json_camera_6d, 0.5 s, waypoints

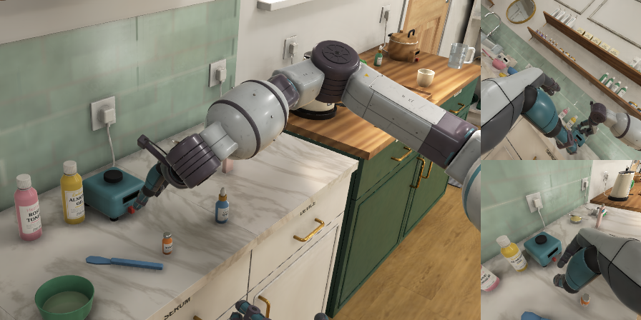R -223 86 1266, -62 66 43, 18 -41 89, 8, tips 21 36 153, 25 76 155, 9 54 92. L 66 238 829, -33 -44 84, 87 21 45, 119, tips 21 13 152, 30 -130 154, 6 -130 154. Camera 816, 7 -88 -47
{"right": {"position": [-0.223, 0.086, 1.266], "rotation": [-0.765, -0.630, -0.136, 0.181, -0.413, 0.893], "gripper": 0.008, "thumb": [0.021, 0.036, 0.153], "index": [0.025, 0.076, 0.155], "middle": [0.009, 0.054, 0.092]}, "left": {"position": [0.066, 0.238, 0.829], "rotation": [0.370, -0.875, -0.312, 0.870, 0.208, 0.448], "gripper": 0.119, "thumb": [0.021, 0.013, 0.152], "index": [0.030, -0.130, 0.154], "middle": [0.006, -0.130, 0.154]}}

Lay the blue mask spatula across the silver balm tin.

{"right": {"position": [-0.244, 0.188, 1.221], "rotation": [-0.860, -0.497, -0.115, 0.133, -0.436, 0.890], "gripper": 0.013, "thumb": [0.021, 0.035, 0.153], "index": [0.023, 0.083, 0.155], "middle": [0.009, 0.054, 0.093]}, "left": {"position": [0.065, 0.239, 0.828], "rotation": [0.369, -0.875, -0.313, 0.870, 0.208, 0.447], "gripper": 0.119, "thumb": [0.021, 0.013, 0.152], "index": [0.030, -0.130, 0.154], "middle": [0.006, -0.130, 0.154]}}
